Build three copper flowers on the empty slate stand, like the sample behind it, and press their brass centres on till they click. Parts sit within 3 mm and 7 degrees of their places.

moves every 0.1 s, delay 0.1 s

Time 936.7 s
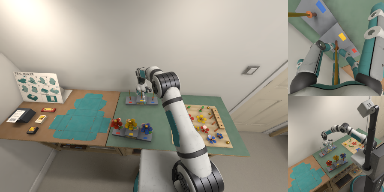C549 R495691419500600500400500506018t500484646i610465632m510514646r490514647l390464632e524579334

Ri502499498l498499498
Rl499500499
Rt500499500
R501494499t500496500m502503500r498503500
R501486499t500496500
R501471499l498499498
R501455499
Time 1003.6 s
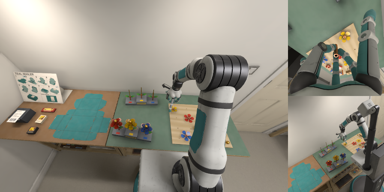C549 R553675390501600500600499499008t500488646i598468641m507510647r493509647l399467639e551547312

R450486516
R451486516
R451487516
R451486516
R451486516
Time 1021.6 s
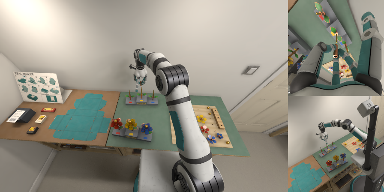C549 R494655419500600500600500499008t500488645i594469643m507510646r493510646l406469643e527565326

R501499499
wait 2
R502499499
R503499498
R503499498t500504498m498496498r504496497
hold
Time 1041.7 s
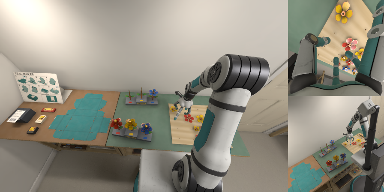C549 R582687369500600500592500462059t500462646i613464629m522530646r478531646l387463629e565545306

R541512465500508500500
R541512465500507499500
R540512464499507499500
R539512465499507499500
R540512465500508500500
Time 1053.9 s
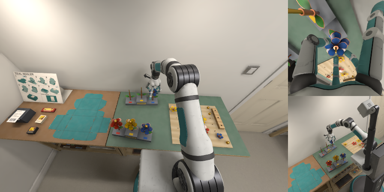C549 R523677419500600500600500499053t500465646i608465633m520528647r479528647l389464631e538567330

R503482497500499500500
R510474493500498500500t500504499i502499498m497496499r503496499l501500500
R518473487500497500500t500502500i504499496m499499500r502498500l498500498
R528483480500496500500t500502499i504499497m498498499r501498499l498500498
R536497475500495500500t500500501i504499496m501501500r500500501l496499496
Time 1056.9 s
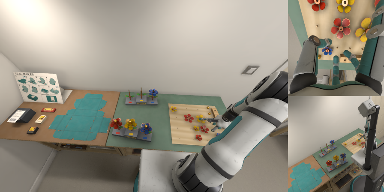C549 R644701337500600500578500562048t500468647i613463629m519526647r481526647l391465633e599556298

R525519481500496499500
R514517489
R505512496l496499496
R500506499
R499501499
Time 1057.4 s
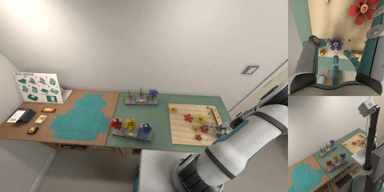C549 R653710331500600500575500566048t500468647i613463629m519526647r481526647l391465633e606563298

Rl498499498
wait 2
Rl496499496
R498499500
R497499500
Rl498499498
hold
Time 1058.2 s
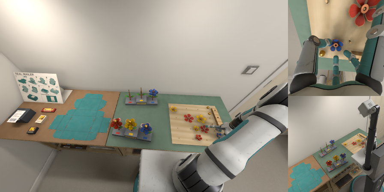C549 R653710331500600500575500566048t500468647i613463629m519526647r481526647l391465633e606562298

hold
R499501499l496499496
R499504499
R499507499
R499508499l498499498
R499506499
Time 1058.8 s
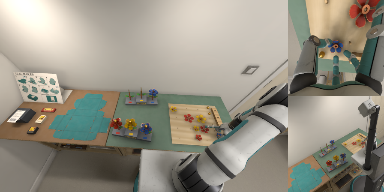C549 R652712331500600500575500566048t500468647i613463629m519526647r481526647l391465633e607564299

R499503499
Rl496499496
hold
R499499499
Rl498499498
Rt500502500m499499500r502497500l496499497
Rt500506500m497496500r504495500
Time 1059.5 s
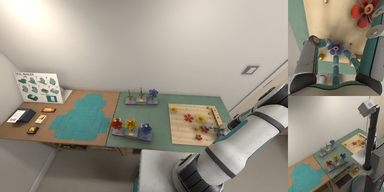C549 R652714331500600500575500566047t500469647i613463629m519526647r482525647l390464632e607565299

Rt500509500m495493500r504495499
Rt500506500r504495499
Rt500506500m497496500r504495500
Rt500502499m499499499r501499499
Rt500506497i498501502m497496498r502496498l503501502
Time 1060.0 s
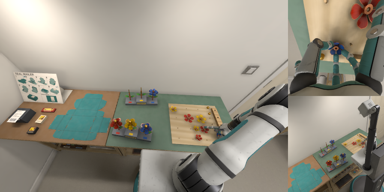C549 R652714331500600500575500566030t500478647i613463629m514519647r486519647l387464629e607565299

Rt500506497i495502504m497496498r502496498l506502505
Ri494502505l506502505
Rt500504499i494502505l505502504
Ri494502505l506502504
Ri494502505l506502504
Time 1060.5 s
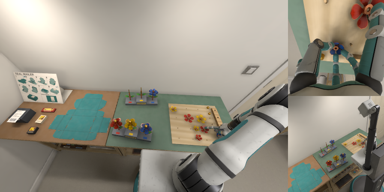C549 R652714331500600500575500566028t500479646i605466636m513518646r486518646l395466636e607565299

Ri495502504
R499498499
R499491499i499500500l503501502
R498482500
R491474505500501500500i499500500l503500502
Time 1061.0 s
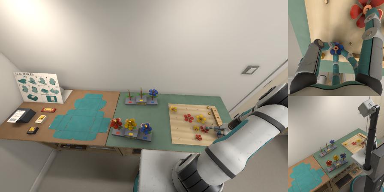C549 R652710331500600500575500566028t500479646i600468639m513518646r486518646l401468639e606562298

R482470511500502500500i497501502l502500502
R470473519500504500500
R461479525500506500500
R456483528500507500500
R456484529500507501500
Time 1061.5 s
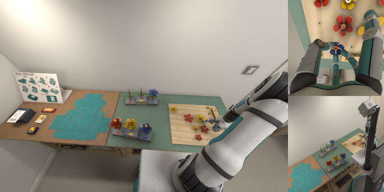C549 R636698342501600500581499559028t500479646i597468641m513518646r486518646l402468641e592552300

R456483529500507501500
R456483529500507501500
R456483529501507500500
R456484529500507500500
R456483529500507501500
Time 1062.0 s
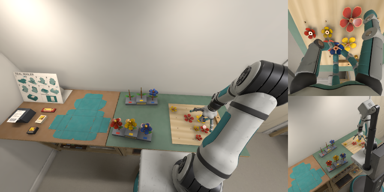C549 R612689358501600500588499547028t500479646i597468641m513518646r486518646l403468641e578547304

R456483529501507501500
R457483528501507501500
R457483529500507501500
R457483529500507500500
R456484529500507500500
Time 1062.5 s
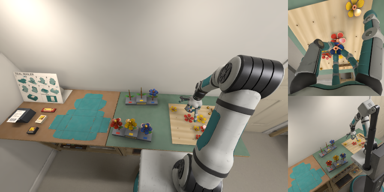C549 R589680374501600500594500535028t500479646i597468641m513518646r486518646l403468641e565545306

R457483529501506501500
R457483529501506501500
R457483529500507501500
R457484529500507501500
R457484528500507500500
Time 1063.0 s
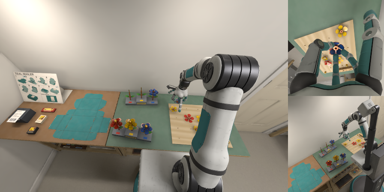C549 R565672391500600500597500523028t500479646i597468641m513518646r486518646l403468641e556546311

R457483528500507500500
R458483529501507501500
R458484529501507501500
R458483529500507501500
R458484528500506500500
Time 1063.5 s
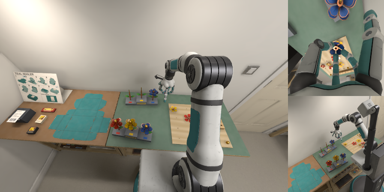C549 R541663407500600500600500510028t500479646i597468641m513518646r486518646l403468641e546551317

R460487526501506500500
R464492524501506501500
R472505519500505501500
R480517514500503500500
R490520507
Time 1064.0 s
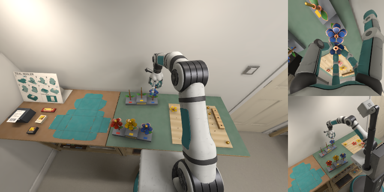C549 R524663419501600499600499500028t500479646i597468641m513518646r486518646l403468641e539561326

R497514501
R501506499501500501500
hold
hold
hold
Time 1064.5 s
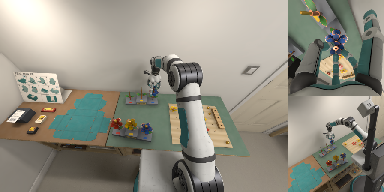C549 R522668419500600500600500500028t500479646i597468641m513518646r486518646l403468641e538563327

hold
R502499498
R503499498
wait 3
R501500499
R502502499
R502504499
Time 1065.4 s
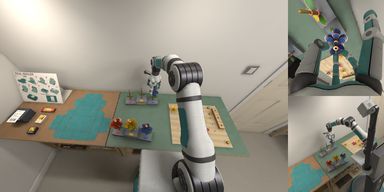C549 R523668419500600500600500500028t500479646i597468641m513518646r486518646l403468641e538563327

R501504499
R501504498
R501504498
R501505499
R501505499
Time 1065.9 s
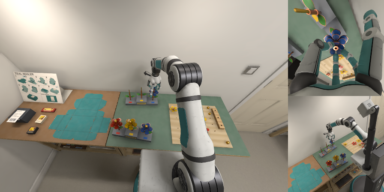C549 R523671419500600500600500500028t500479646i597468641m513518646r486518646l403468641e538564328

R501504499
R501504499
R501505499
R501505499
R501503498
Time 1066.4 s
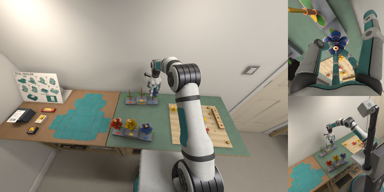C549 R523674419500600500600500500028t500479646i597468641m513518646r486518646l403468641e538565329

hold
hold
hold
R501498499t500503498i502499498m498498499r502498499l498500499
Rt500498500i508497494m501501500r500502500l492498494
R501497499t500493500i512496491m503504500r497505500l489496492
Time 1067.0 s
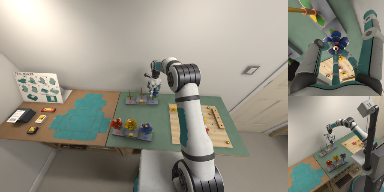C549 R523675419500600500600500500028t500479646i598468640m513518646r486518646l401468640e538565329

R501497499t500491500i513496490m504505500r496506500l488496491
R501497499i508498494l491497493
R501497499t500497500i505499496
R501497499
R501497499
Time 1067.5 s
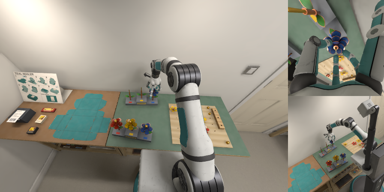C549 R523674419500600500600500500043t500470646i613464629m517523646r483524646l388464630e538565329

hold
hold
hold
R501490498t500503500m498498500r502497500
R503481497t500504500m497497500r503496500
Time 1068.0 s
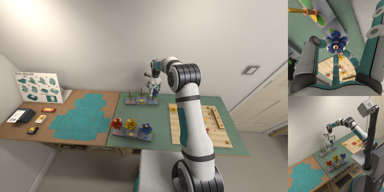C550 R523672419500600500600500500042t500471646i613464629m517523646r483524646l387463629e538564328

R510474492t500504500m497497500
R519473485t500501500m500499500r500499500
R529483478t500504499i497500502m498497499r502497499l503501503
R537497474t500501500i500499500m500499500r501499500l500501500
R541508471i500500499l500500499
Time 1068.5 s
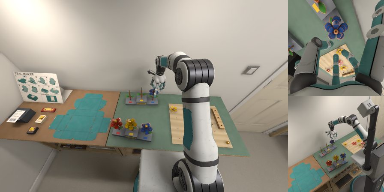C549 R535663411500600500600500500032t500476646i611464630m514520646r486520646l389464630e544554320

R543512469t500503499i497501502m498498499r502498499l502501502
R544513467t500499500i500501500m500501500r499500500l499499499
R545512467t500503499i502500499m498498499r501498499l501500501
R544512468i501500499r502498499l506502505
R544512468i498500502r502498499l506502505
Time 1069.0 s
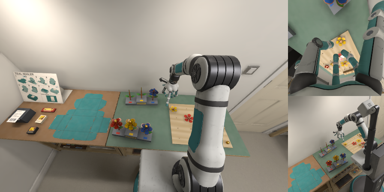C549 R558671394500600500600500500028t500478645i610465632m513518645r487518645l390464632e553547312

R544513468t500498501i503499497m501501501r499501501l497499497
R544513468
R544513467
R544512468i502499498l498499498
R544512468
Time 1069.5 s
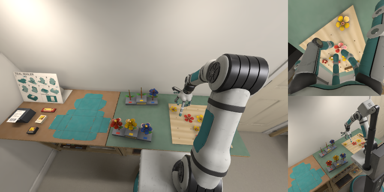C549 R581678377499600500600501500031t500477646i612464630m514519646r486519646l388463629e562544306

R544513468
R544513468
R543513468
R543513468
R543512468
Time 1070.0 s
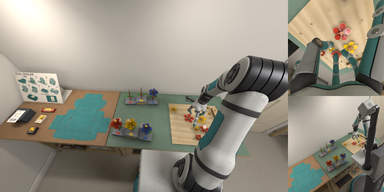C549 R605685361499600500600501500031t500477646i613463629m514519646r486519646l388463629e574545303

R543512468
R543513468
R543513468
R543513468
R543513468
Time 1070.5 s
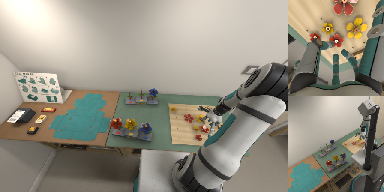C549 R631694342499600500600501500031t500477646i613463629m514519646r486519646l388463629e587548299

R543512468
R543512468
R543512468
R542513468
R541513469
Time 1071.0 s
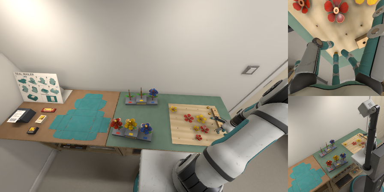C549 R652700327499600500600501500031t500477646i613463629m514519646r486519646l388463629e602555293

R534516474
R526518481
R514517489
R505513495
R500507499
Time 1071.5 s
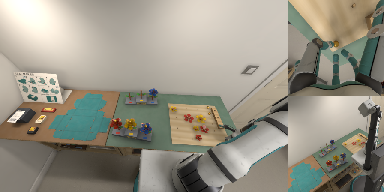C549 R664709318499600500600501500031t500477646i613463629m514519646r486519646l388463629e611564291

hold
hold
R499498499
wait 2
R498499500
R497499500
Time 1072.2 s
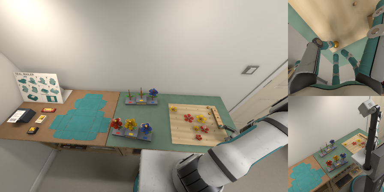C549 R664710318500600500600500500031t500477646i613463629m514519646r486519646l388463629e611564291

hold
hold
hold
R499503499
R499507499
R499511500
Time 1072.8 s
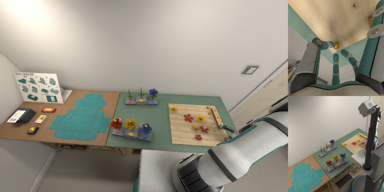C549 R663711318500600500600500500031t500477646i613463629m514519646r486519646l388463629e612565291

R499512500
R499510499
R499506499
hold
hold
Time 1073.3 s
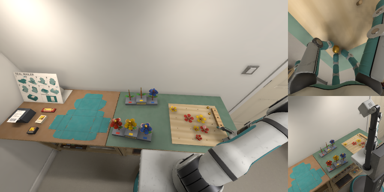C549 R663716318500600500600500500031t500477646i613463629m514519646r486519646l388463629e614568292

hold
Rt500503500m498498500r502498500
Rt500504500m498496500r503497500
Rt500504500m497496500r503496500
Rt500504500m497496500r503496500
Rt500504500m497496500r503496500
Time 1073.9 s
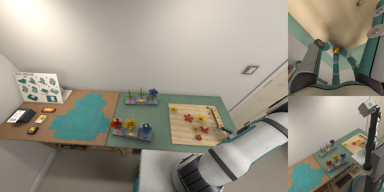C549 R663716318500600500600500500022t500481646i613463629m511515647r489515647l388463629e614568292

Rt500504500r503496500
Rt500502499i499500501m499498499r501498499l501500501
Rt500504497i494502505m497497497r502497497l504501503
Rl506502505
Rt500506498i494502505m497496498r503496498l506502505
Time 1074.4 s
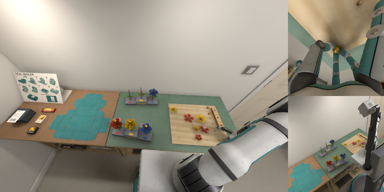C549 R663716318500600500600500500017t500483646i608465633m510513646r490513646l391464632e614568292

Ri494502505l505502504
Ri494502505l506502504
Ri494502504m497495498l506502504
R499495499t500505497i494502504
R499487499l503501503
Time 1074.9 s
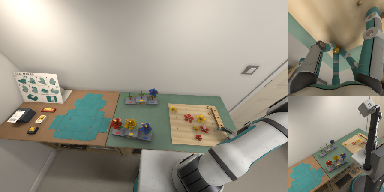C549 R663716318500600500600500500017t500484647i600468640m510513647r490513647l399467638e614568292

R494477503i495502503l503501503
R487469508l504502503
R476470516l506502504
R465477524i498501501
R457483529
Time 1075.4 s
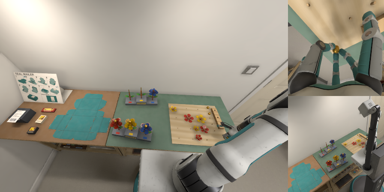C549 R654703325500600500600500500017t500484646i595469642m510513647r490513647l405469642e603557293

R455485531
R455485531
R455484531
R455484531
R456484531
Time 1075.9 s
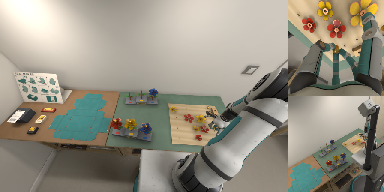C549 R630694342500600500600500500017t500484646i594470643m510513647r490513647l406469643e588549299

R456484530
R456484530
R455485530
R455485531
R456485531
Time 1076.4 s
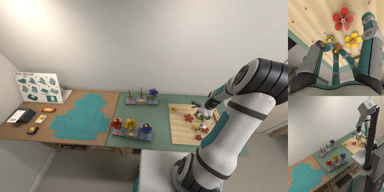C549 R606686359500600500600500500017t500484646i594470643m510513647r490513647l406469643e574545303

R457484531
R456484531
R456484530
R456485530
R457484531
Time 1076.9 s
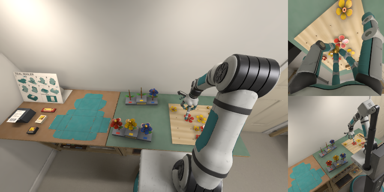C549 R582678377500600500600500500017t500484646i594470643m510513647r490513647l406469643e562544306

R457484531
R457485531
R456485531
R456484530
R457484530
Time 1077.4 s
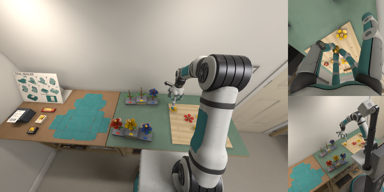C549 R558670394500600500600500500017t500484646i594470643m510513647r490513647l406469643e553547312

R457484531501501500500
R457485531
R457484530
R459486529500500501500
R461489527
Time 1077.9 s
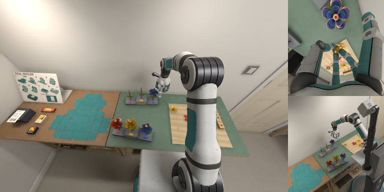C549 R534662411501600500600499499017t500484646i594470643m510513647r490513647l406469643e543554320

R467499523
R475513518
R486521511
R494519504
R500511499
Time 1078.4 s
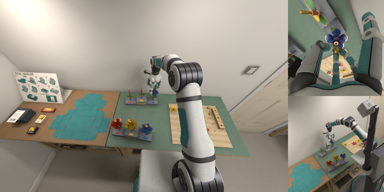C550 R522669419500600500600500499017t500484646i594470643m510513647r490513647l406469643e538564327

hold
hold
R501499499
hold
hold
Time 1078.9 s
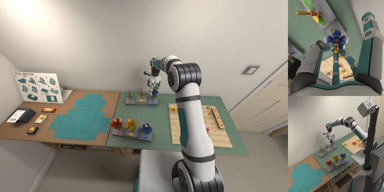C550 R522670419500600500600500499017t500484646i594470643m510513647r490513647l406469643e538564328

hold
R503498498
hold
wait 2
R501500499
R501501499
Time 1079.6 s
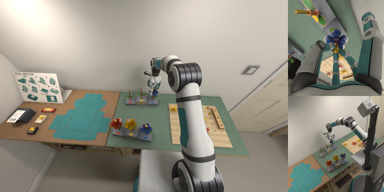C549 R523670419500600500600500499017t500484646i594470643m510513647r490513647l406469643e538564328

R502503499
R502504499
R501505499
R501504499
R501504498
